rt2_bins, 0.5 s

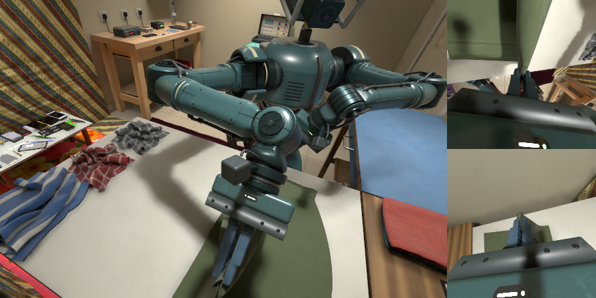R 581 -480 965, 50 -52 -69, -72 -69 0, 5. L 296 -174 891, -35 -28 -90, -69 -57 45, 8. Base. Camera 687 -544 1275, -72 31 -62, 34 94 7

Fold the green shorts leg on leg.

0 169 162 94 130 132 128 239 152 148 110 117 141 128 243 128 128 128
